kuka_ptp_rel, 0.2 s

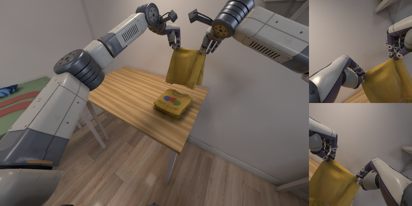R joints 110 31 -82 85 51 -77 73, 709 -129 326, 46 9 -89, 87 -25 43, 1, tips 16 40 124, 22 54 127, 5 58 125, -12 49 121, -28 50 109. L joints 105 12 -75 46 94 -51 4, 770 -8 328, 27 -36 -89, -77 47 -43, 0, tips 16 -38 124, 22 -53 126, 6 -54 126, -13 -47 122, -28 -49 109. Torso joints 534. Base. Head 9 40. Camera 134 14 455, 76 12 -64, 16 -99 0

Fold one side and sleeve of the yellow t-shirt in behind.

R: PTP_REL {A1 -0.14, A2 0.02, A3 0.02, A4 -0.51, A5 -0.01, A6 0.39, A7 -0.39}
R: GRIP(0.0)
L: PTP_REL {A1 -0.03, A2 -0.66, A3 0.21, A4 -1.24, A5 0.19, A6 -0.06, A7 -0.78}
L: GRIP(0.0)
